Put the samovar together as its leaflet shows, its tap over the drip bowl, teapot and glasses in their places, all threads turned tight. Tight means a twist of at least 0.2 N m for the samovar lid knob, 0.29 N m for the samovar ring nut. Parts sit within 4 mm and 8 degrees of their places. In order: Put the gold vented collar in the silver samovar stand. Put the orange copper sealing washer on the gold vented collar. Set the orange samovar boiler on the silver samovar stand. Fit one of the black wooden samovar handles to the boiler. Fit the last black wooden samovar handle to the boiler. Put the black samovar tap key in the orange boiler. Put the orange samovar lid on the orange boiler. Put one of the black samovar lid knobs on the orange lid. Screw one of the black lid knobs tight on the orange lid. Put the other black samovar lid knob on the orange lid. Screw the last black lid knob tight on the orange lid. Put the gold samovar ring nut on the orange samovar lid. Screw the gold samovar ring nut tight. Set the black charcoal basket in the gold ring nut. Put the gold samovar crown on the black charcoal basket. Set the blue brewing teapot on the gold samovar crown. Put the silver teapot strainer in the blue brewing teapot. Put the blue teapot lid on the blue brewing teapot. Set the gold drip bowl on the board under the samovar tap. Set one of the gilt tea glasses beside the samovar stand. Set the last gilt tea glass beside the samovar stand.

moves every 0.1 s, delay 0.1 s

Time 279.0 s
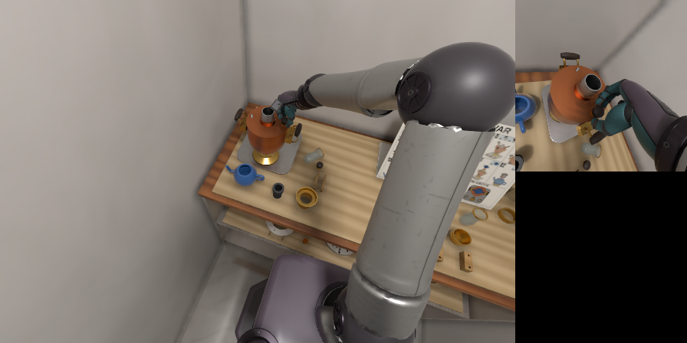C559 R528650393500600500461500592028t515525624i524568625m507568626r490541566l478539559e558543301

R501499499500501500500t500505500i500495500m500494500
Rt500502499i500499500m500498499
Rt501510497i499496498m499495497r500500499l500500499
R501499498500501500500t501518494i498492497m499492496r500500497l500500497
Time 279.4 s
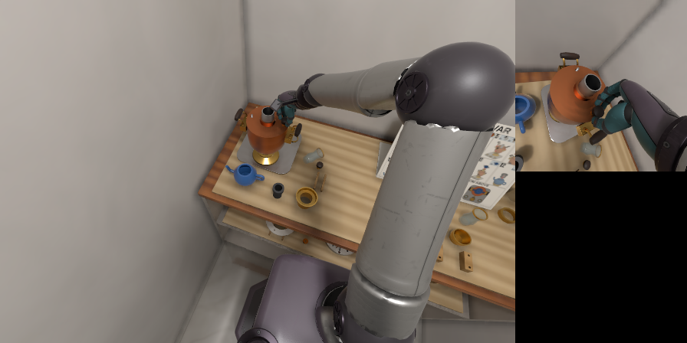C559 R528650393500600500461500592022t515527625i524565626m507564626r490541566l479539559e557543301

R501499498500510500500t502522493i498490497m499489496
R501499498500523500500r500500497e458495493
R500500498500534500500m500490496r500500497l501501498e435497489
R500500498500540500500l501501498e422502486
